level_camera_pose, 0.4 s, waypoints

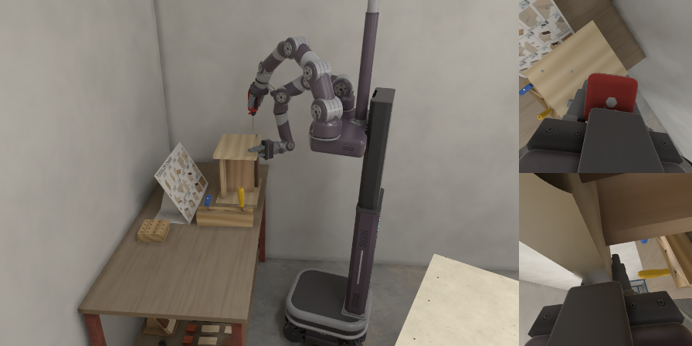R -45 861 1921, -87 0 -49, 0 100 0, 22. L -28 646 2059, -27 91 30, 77 2 63, 46. Base. Camera 1908, 0 45 89, 100 0 0
R489715730413500451500600500022 L493662765473591530577502563046 B500500500

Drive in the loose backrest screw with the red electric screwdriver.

R489715730413501451500600502000 L497664767475592531579501561036
